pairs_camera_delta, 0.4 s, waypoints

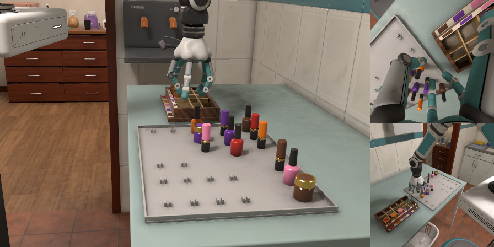R 18 -96 1134, -3 94 33, 99 -2 15, 48, tips 0 -32 147, 113 -36 129, 19 26 147, -19 26 147, -110 -36 132. Base. Camera 394, 3 -94 -33

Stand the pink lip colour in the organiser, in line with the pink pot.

position x=+30 y=+53 z=-148 thumb thumb_x=+0 thumb_y=+0 thumb_z=+0 index index_x=+0 index_y=+0 index_z=+1 middle middle_x=+1 middle_y=+1 middle_z=+0 ring ring_x=-1 ring_y=+1 ring_z=+0 little little_x=-3 little_y=-1 little_z=-3 | base forward=+0 left=+0 turn_left=+0.0
